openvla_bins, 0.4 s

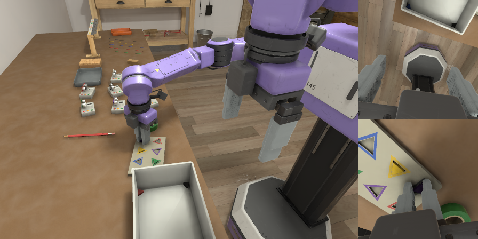R -120 63 723, -2 79 61, -81 -37 45, 15. L 109 16 345, -2 79 61, -35 -58 74, 94. Camera 520, 2 -79 -61

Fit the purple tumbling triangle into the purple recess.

130 119 120 128 120 121 27 128 128 128 128 128 128 255
